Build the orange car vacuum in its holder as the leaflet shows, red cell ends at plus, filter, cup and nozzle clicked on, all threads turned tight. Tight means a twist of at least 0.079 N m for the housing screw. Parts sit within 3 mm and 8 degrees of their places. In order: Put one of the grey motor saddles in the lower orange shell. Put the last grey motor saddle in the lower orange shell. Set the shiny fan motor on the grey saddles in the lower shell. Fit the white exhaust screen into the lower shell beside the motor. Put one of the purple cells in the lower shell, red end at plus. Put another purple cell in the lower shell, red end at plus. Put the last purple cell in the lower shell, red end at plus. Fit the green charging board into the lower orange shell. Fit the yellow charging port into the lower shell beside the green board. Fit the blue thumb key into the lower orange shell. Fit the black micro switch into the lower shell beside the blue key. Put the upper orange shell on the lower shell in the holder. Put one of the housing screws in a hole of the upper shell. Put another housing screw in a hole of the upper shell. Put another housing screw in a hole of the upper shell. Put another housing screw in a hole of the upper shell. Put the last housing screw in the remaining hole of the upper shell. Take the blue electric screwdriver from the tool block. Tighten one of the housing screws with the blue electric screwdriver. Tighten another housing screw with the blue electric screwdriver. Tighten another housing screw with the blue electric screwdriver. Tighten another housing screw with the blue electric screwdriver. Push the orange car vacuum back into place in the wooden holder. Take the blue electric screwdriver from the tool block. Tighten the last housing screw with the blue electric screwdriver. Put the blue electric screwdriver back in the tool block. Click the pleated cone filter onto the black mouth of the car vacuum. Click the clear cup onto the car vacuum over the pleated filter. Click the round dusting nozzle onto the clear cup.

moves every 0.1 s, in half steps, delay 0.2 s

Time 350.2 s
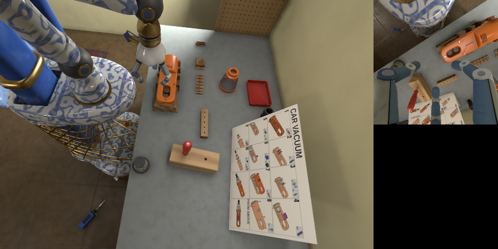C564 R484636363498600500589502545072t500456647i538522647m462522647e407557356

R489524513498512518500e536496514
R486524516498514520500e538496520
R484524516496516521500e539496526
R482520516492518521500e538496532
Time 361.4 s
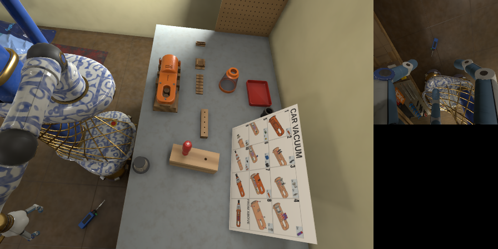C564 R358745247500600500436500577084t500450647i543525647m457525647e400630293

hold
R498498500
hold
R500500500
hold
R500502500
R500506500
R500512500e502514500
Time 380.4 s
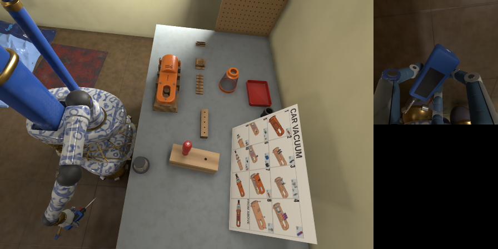C564 R360836251500600500421500562036t500464646i514516642m485516643e397713292

R500454500e498456500
R500454500e500456500
R500452500e500454500
R500454500e498454500
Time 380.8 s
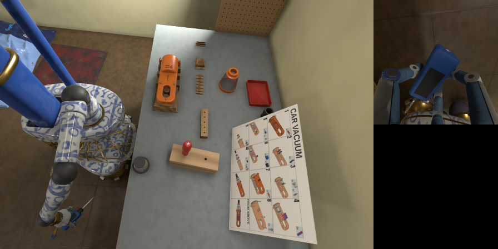C564 R360827251500600500421500562036t500464646i514516642m486516643e397704292

R500454500i488484491m514484490e498454500
R500452500e500454500
R500450500e500454500
R500452500e500452500
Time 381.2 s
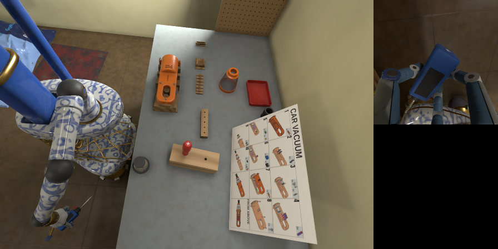C564 R360817251500600500421500562036t500464646i514516642m486516643e397694292

R500456500e500456500
R500460500e500460500
R500464500e500466500
R500460500e500462500
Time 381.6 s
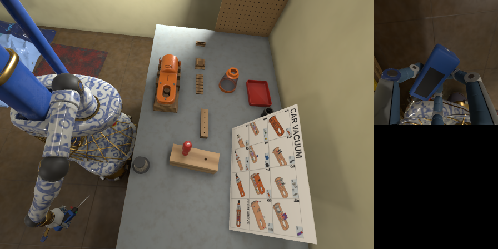C564 R360807251500600500421500562036t500464646i514516642m486516643e397684292

R500456500e500458500
R500456500e498456500
R500454500e498454500
R500452502i488483491e500454500
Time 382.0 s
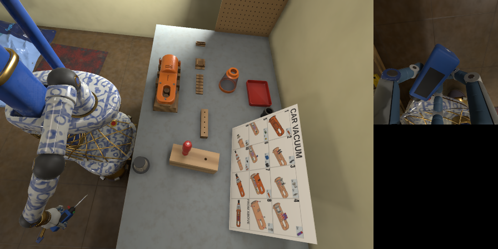C564 R360799251500600500421500562036t500464646i514516642m486516643e397676292

R500450502e500452500
R500452500e500454500
R500454500e498454500
R502452500e500454500
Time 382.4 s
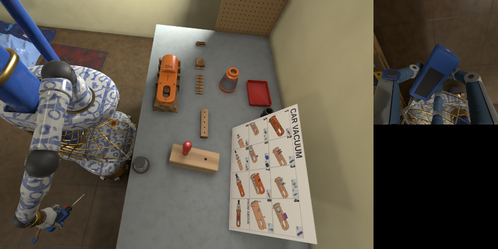C564 R360789251500600500421500562036t500464646i514516642m486516643e397666292

R500452500e500454500
R500456500e498458500
R500462500e496464500
R500468500e496468500
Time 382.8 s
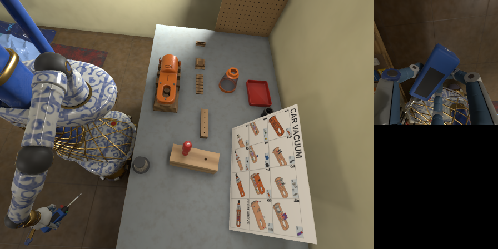C564 R360779251500600500421500562036t500464646i514516642m486516643e397656292

R500476500e500478500
R500482500e502484500
R500486500e500490498
Ri489482491m513483490e498494498
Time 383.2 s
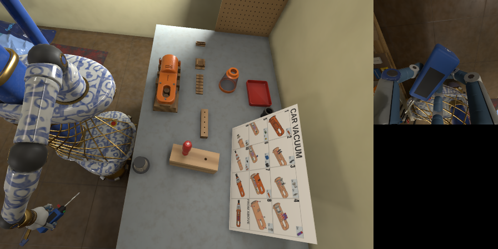C564 R360772251500600500421500562036t500464646i514516642m486516643e397649292

hold
hold
hold
B505500500
B515500500
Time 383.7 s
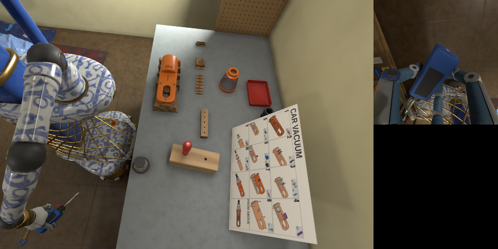C564 R360771251500600500421500562036t500464646i514516642m486516643e397648292

B527500500
B535500500
B539500500
B537500500
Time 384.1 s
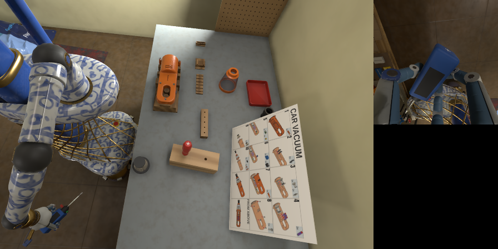C564 R366771251500600500421500562036t500464646i514516642m486516643e403648292

B531500500
B520500500
B509500499
hold
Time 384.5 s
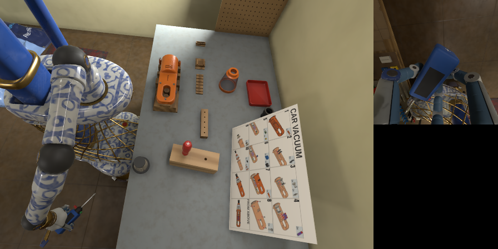C564 R382771250500600500421500562036t500464646i514516642m486516643e419648291

hold
hold
hold
R501490494498500500500
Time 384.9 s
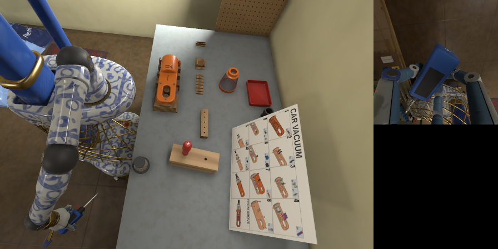C564 R384771250500600500421500562036t500464646i514516642m486516643e421648291

R502476480494500501500
R506456461490500503500e504464498
R510436445486502504500e504448498
R514416432481502506500
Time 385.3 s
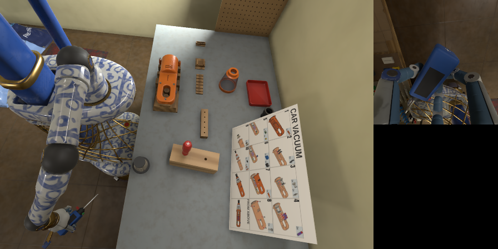C564 R384769248500600498421501562036t500464646i514516642m486516643e421646291

R520398423475500507500i490481491m513482490e508414503
R523380419469500510500e505396509
R527362418463500510500e508388517
R534350424459498511500i487485491m513485491e507380529
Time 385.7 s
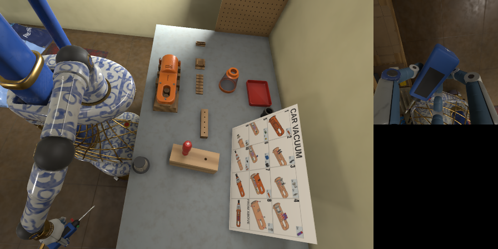C564 R387752233495599484422507562036t500464646i514516642m486516643e423632291

R539342431457498513500e492380537
R543330437453496513500
R546324446451496512500
R551306456447496514500
